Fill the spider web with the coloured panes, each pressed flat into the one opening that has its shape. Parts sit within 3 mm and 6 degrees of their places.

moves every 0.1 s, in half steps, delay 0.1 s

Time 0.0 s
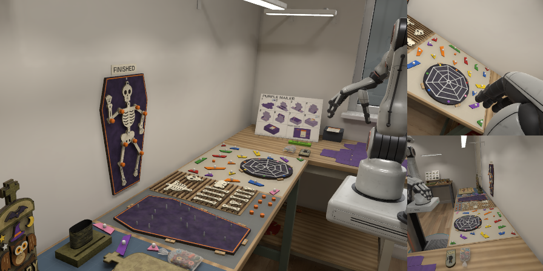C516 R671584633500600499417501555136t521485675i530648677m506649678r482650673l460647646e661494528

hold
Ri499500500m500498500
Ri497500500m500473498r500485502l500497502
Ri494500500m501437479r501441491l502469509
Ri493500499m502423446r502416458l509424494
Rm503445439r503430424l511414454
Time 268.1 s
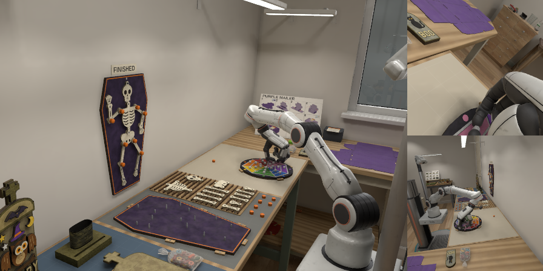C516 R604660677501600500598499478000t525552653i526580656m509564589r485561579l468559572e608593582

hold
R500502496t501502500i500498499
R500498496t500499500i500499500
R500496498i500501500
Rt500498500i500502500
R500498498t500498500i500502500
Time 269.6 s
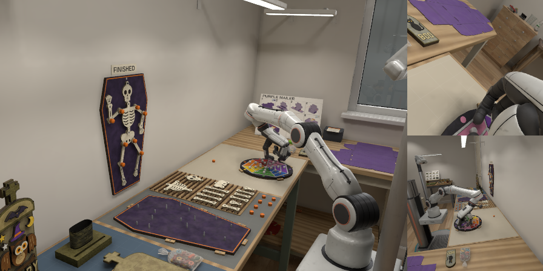C516 R604657677501600500598499478006t524547654i526586656m509563593r486559582l468557575e608593582

R498488496t500505501l502499508
R500492496t500503500i501494499
Rt500503500i501494500
R502500498i500495500
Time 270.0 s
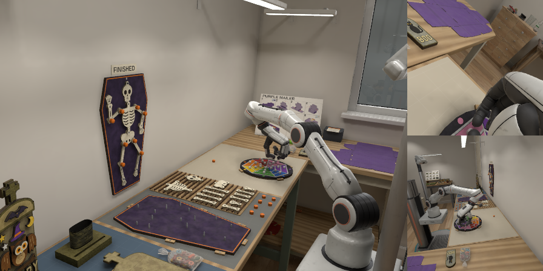C516 R603656676501600500598499478000t525553655i526580657m509562605r486557594l470555585e608593582

R500502498t500503500i500495500
R500504498t500504500
R500506498t500504500
R502510498t500499500
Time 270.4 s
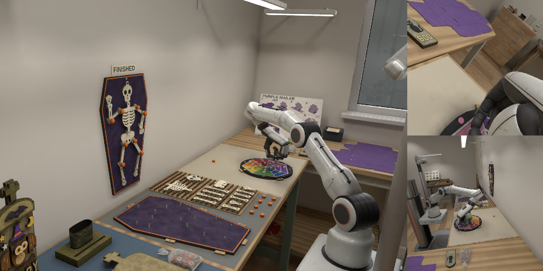C516 R603657676501600500598499478000t525556655i526576657m509562605r486557594l470555585e608593582

R500512498t500502498i501496498m500500499r500500498l500500498
R500512498t500504498i501495498m500500495r500500496l500500496
Rr500500496l501500496
Rm500500495r500500496l501501496
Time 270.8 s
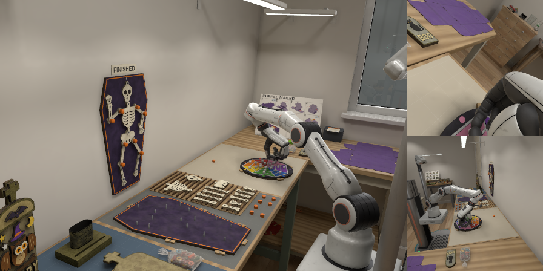C516 R603657676501600501598499478000t524557654i527574655m509562602r486557591l470555582e608592582

Rm500500496r500500496l501501496
Rm500500496r500500496
Rm500500496r500501496l500501497
Rm500500496r499501496l500501497
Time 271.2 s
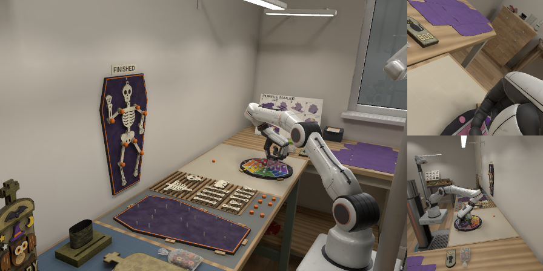C516 R603657676501600501598499478000t524557654i527574655m509562596r487557587l470556578e608592582

R500496498m500500496r499501496l500501497
R500484496m500500496r499501496l500501497
R490480483m500501496
R479480466i501496498r500502498l500501498
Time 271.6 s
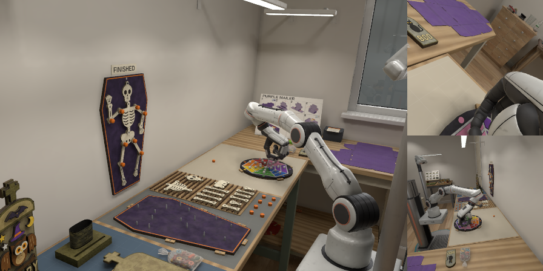C516 R603656676501600500598499478000t524557654i527574656m509562591r486558582l469558574e608593582

R463488441m500501498r500502498l500501499
R449494422l500501499
R442496413r499502499
R444498413i500496498
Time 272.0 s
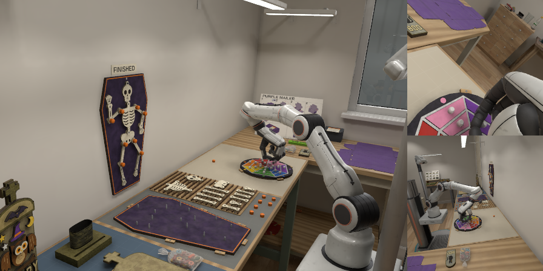C516 R594654662501600501598499478000t524557654i527574656m509564589r486560580l469559572e606582574

R458500433t501502499i500498499
R472504456t501501499m500500503r500500502l501499502
R488510479i500499499m500499505r501499504l501498503
R497512492t500501499m500499506r501498504l501498504
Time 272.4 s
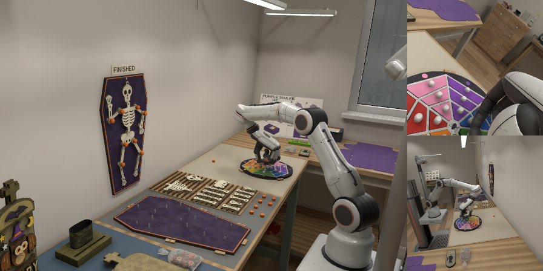C516 R586655650501600501598499478000t525556654i527574656m509563590r485561581l469559573e605574564

R502512498r500499503
R502512498m500500503r500499502l500500502
R502512498
R500510498t501503499i501497499
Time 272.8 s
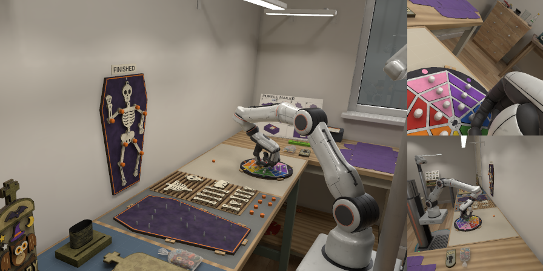C516 R586657650501600500598499478000t524557654i527574655m510562595r486559585l469557577e604575564

R500508498i501496499m500501497r500501497l501501498
Rt501504499m500500496l501501497
Rm500500496r499501496l501501497
Rm500501496r499501497l500501498
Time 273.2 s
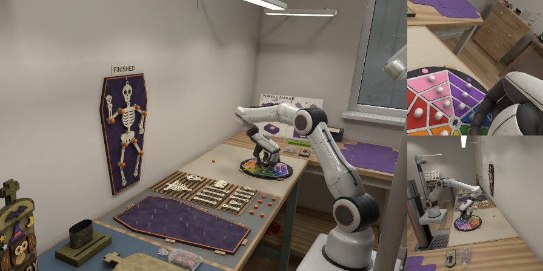C516 R586658650501600501598499478000t525557653i527574655m510563593r486560583l469558575e604575564

Rl500501498
Rr500501498
R500506498
R500494498r500501499
R500476498
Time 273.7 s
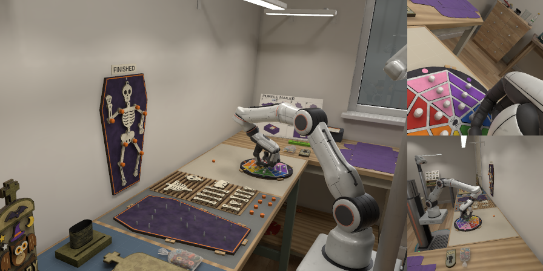C516 R586658650501600501598499478000t525557653i527574655m510564589r486560580l469559572e604575564

R500448498t500498500i499503500m500499503r500499502l501499502
R495428494t500488503i498514501m499499508r500498505l501498505
R480420484t499481502i497521500m499498514r500497512l502496508
R466420475t499482502i497518500l501497509
